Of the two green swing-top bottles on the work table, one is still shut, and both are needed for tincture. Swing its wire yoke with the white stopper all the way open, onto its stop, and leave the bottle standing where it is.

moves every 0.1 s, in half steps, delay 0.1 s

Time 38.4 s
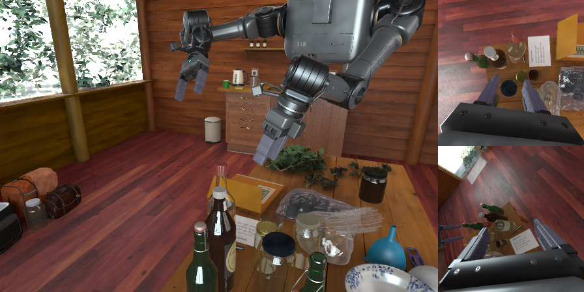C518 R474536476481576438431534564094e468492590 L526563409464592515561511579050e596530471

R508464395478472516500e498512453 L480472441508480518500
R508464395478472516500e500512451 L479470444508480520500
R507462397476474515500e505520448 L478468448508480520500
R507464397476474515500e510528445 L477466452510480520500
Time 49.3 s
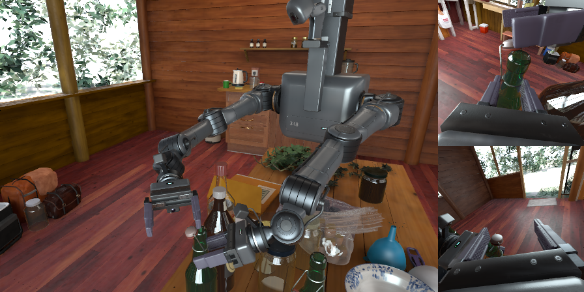C518 R475591379520524405402506481094e493569516 L486614385408539506506499600043e589566447

hold
R495506497501506494500
R487510493504512489500 L504506501
R483514492505516485500 L504504501
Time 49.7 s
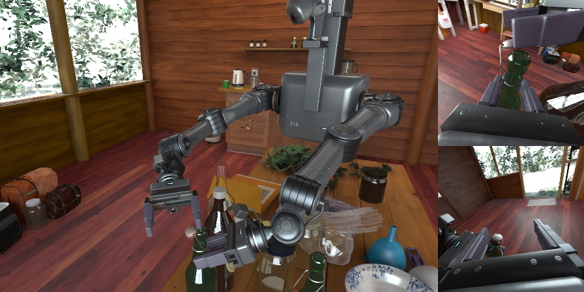C518 R475591379518524405402507483094e493569516 L486614385408539506506499600043e589566447

R480516496505516485500 L502502500
R480522498506518483500
R482522498508518483500 L502502500500500500510
R484522499507518485500 L502502500500500500507
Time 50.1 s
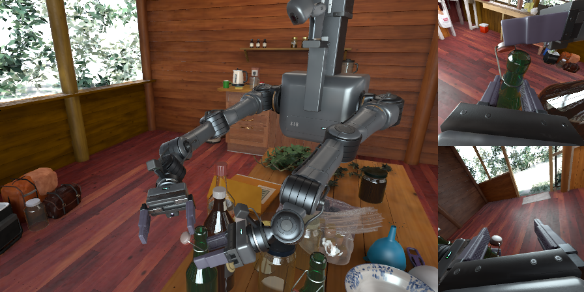C518 R471595378509526404402520496094e495570514 L487614385408539506506499600043e588566448

R486522499505518487500
R487524501504516491500
R487522501505516497500
R487520501504514499500
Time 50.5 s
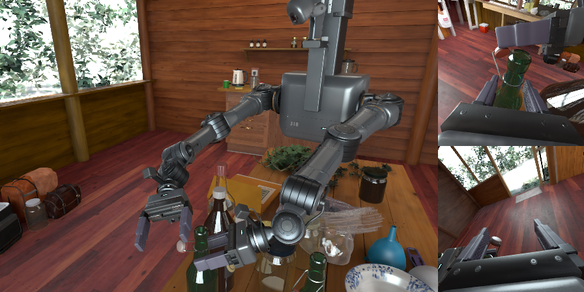C518 R468599378500530405405530509094e496573514 L487614385408539506506499600053e588566448

R489520502504512499500 L500498500
R493518503504512501500 L506496499
R495518503504512501500 L515494499
R495520505504512499500 L523490497
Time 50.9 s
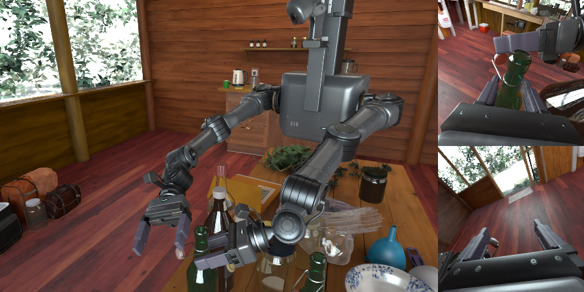C518 R465604378490533406407529520094e496576515 L487613385408539506506499600050e588565448

R497520504502510498500 L527488498e492482507
R498518502502508500500 L533484497e493478505
R502516500502504500500 L536484495
R502516502502502500500 L533484497
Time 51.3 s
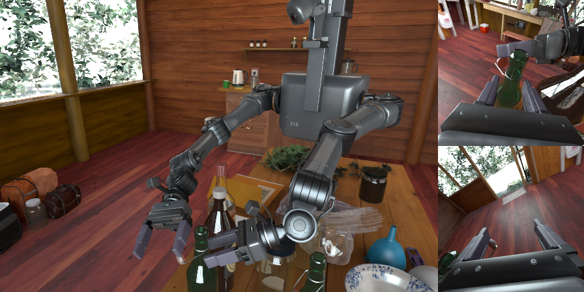C518 R464608379483535408409529528094e496579516 L493611385408539505505500600050e585561450

R500516502 L531488496
R502514502 L527490498
R504510501 L521490498
R502508500 L515492499
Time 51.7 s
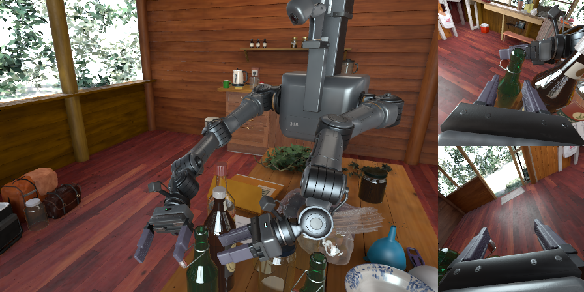C518 R465611379482536408409529529094e497580516 L500608384408539505505500600050e584559452

R500506500 L511496498
hold
R500504502
hold
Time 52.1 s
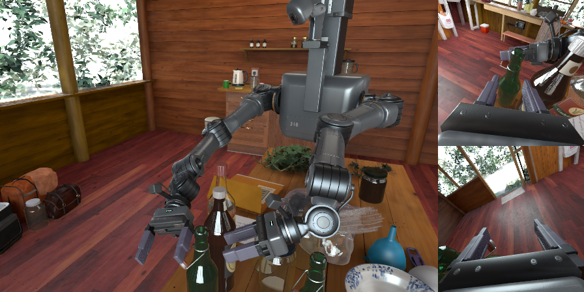C518 R465612379482535408409529529094e497581516 L503607383408539505506500600050e584558452

hold
R495484503 L504488501
R490462508 L508474502
R485434513 L508458500
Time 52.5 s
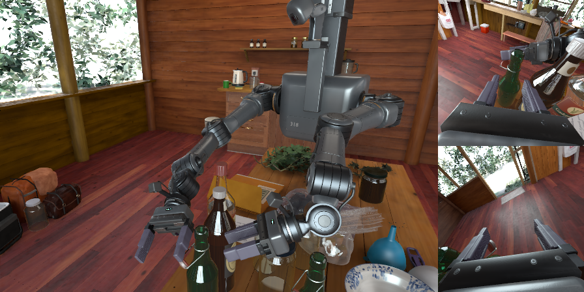C518 R464610380482536408409529529094e496581516 L504605384408539505506499600050e583558452

R484422519 L510450500
R484416525 L513444499
R485416532 L515448499
R486424536 L515450499
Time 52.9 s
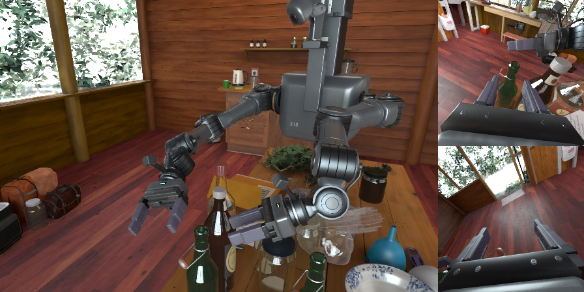C518 R461593385482536408409529529094e489576522 L506594383408539505506499600050e583553453

R489432534e474484527 L512456501
R492448527e483492521 L508466500
R495464522 L506476499
R498482512
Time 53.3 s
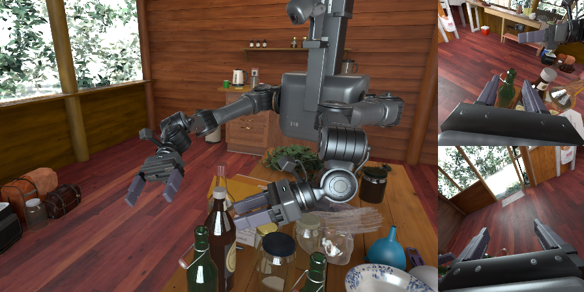C518 R459580391482536408409529529094e483572528 L508585383408539505506499600050e583549453

L500496500
hold
hold
hold
hold
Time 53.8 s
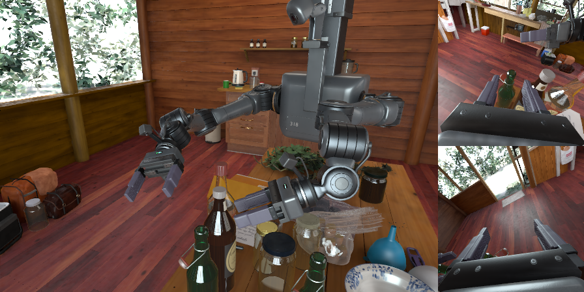C518 R458578392482536408409529529094e482571529 L508584383408539506506499600050e583548453

hold
R498498498
hold
R500500500
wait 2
